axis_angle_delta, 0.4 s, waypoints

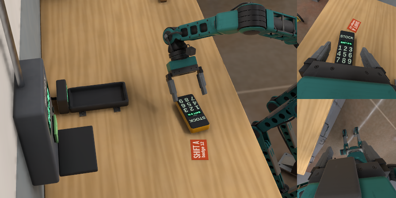R 343 47 272, 0 0 -100, 0 -100 0, 94. L 291 591 77, -62 45 -64, 59 80 -1, 94. Camera -307 1656 1238, 42 -58 -70, -82 -58 -1

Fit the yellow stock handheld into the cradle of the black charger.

right position: 0.0 0.0 0.0
left position: -0.2 0.1 -0.3; rotation: 0.36 -0.92 -0.13 0.1; gripper: 8.4
